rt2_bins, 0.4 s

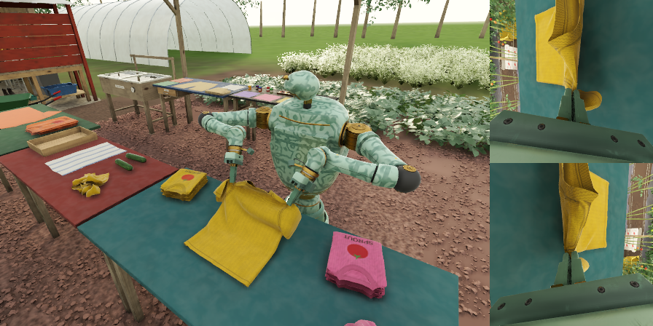R 465 -169 165, 49 24 -83, 81 21 54, 3. L 465 123 165, 50 -26 -83, -81 21 -55, 2. Base. Camera 1220 462 786, -71 -52 -48, -59 81 -2

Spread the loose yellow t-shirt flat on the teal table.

0 128 128 128 128 128 128 251 128 128 128 128 128 128 255 107 128 128
